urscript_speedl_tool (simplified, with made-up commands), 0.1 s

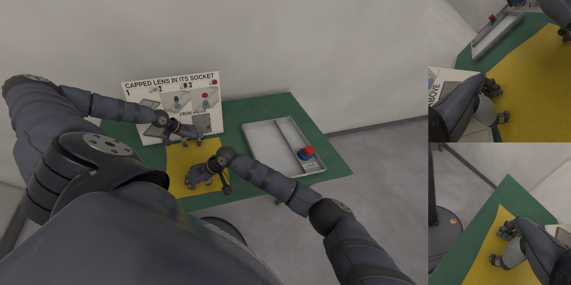R -59 623 201, 0 100 0, -98 0 -18, 45, tips 15 15 124, 21 74 125, 4 77 125, -12 78 122, -27 80 109. L -108 623 407, 0 100 0, -98 0 -18, 43, tips 15 -16 124, 21 -73 125, 4 -75 125, -13 -78 122, -27 -80 109. Base. Head 36 56. Camera 637, 0 83 56, 100 0 0

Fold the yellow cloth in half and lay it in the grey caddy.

right: speedl(in_tool([0.000, 0.000, 0.000, 0.00, 0.00, 0.00]), a=5)
right: rq_move(174)
right: set_thumb([0.003, 0.040, 0.013])
right: set_index([0.000, -0.062, 0.009])
right: set_middle([0.000, -0.033, 0.009])
right: set_ring([0.000, -0.038, 0.000])
right: set_little([0.000, -0.038, 0.000])
left: speedl(in_tool([0.000, 0.000, 0.000, 0.00, 0.00, 0.00]), a=5)
left: rq_move(145)
left: set_thumb([-0.001, -0.046, 0.010])
left: set_index([0.000, 0.081, 0.000])
left: set_middle([0.000, 0.061, 0.000])
left: set_ring([0.000, 0.038, 0.000])
left: set_little([-0.002, 0.029, 0.000])
set_base([0.000, 0.000, 0.00])
set_head([0.00, 0.00])
